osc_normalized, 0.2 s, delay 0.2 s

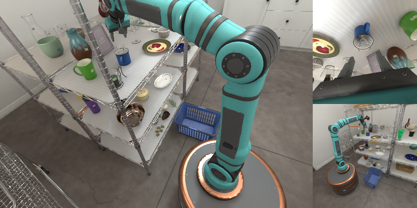R 760 -229 1129, 44 -25 -86, 51 86 1, 62. Camera 159 390 1450, 39 -57 -73, -88 -46 -11

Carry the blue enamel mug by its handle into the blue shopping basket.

[-0.016, 0.095, -0.155, 0.045, 0.043, -0.189, -0.13]
